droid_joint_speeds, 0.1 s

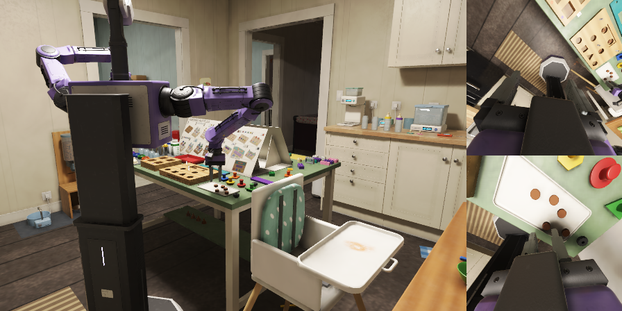R joints 123 78 19 134 -96 -69 68, 310 -302 71, 0 0 -100, 18 -98 0, 30. L joints 151 45 47 97 -13 -113 74, 475 252 461, 0 0 -100, 0 -100 0, 94. Torso joints 835. Base. Camera -1031 -642 504, 96 18 -22, 18 -98 0

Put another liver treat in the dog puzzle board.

[-0.56, -0.45, 0.13, -0.31, -0.35, 0.61, 0.09, 0.68, -0.01, 0.00, 0.00, -0.01, 0.00, 0.00, -0.01, 0.00, 0.000, 0.000, 0.000, 0.00]
